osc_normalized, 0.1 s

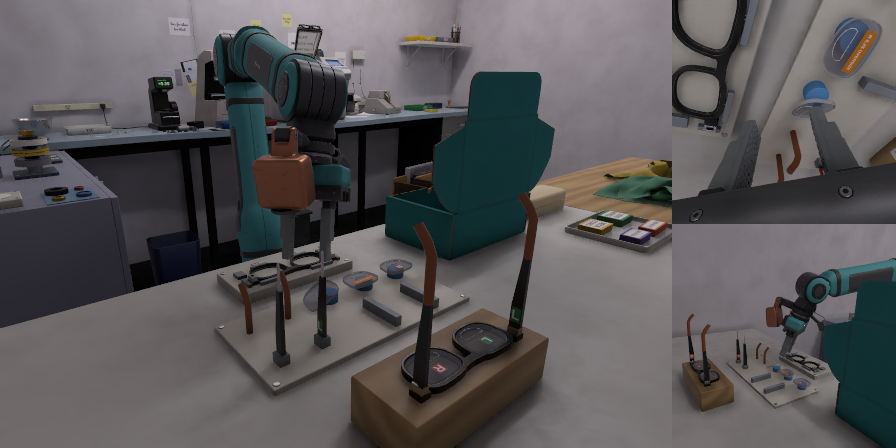R 476 -58 70, 27 -17 -95, 68 73 6, 45. Camera 1012 -263 304, -86 40 -32, 43 91 0

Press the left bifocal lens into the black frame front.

[0.032, -0.003, -0.004, 0.014, 0.043, -0.099, 0.18]
